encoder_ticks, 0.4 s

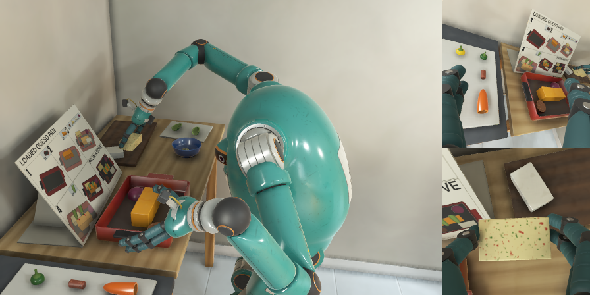R joints 112 65 -89 119 -113 74 -2, 539 -153 122, 49 -4 -87, -8 -100 0, 84, tips 0 -54 146, 12 48 147, -12 48 147. L joints -10 38 85 129 -69 86 -87, 271 476 254, 86 -35 -37, -19 -89 41, 126, tips 0 75 145, 12 -74 147, -12 -74 147. Torso joints 432. Base. Camera 2 1232 824, 12 -89 -45, -99 -16 3
3324,2791,1039,3399,765,2885,2031,84,0,-54,146,12,48,147,-12,48,147,1939,2482,3010,3520,1259,3028,1054,126,0,75,145,12,-74,147,-12,-74,147,432,0,0,2048

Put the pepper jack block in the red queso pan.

3366,2605,1055,3358,779,2964,2158,70,0,-41,146,12,37,146,-12,38,147,1939,2482,3012,3519,1260,3028,1054,126,0,75,145,12,-74,147,-12,-74,147,432,0,0,2048
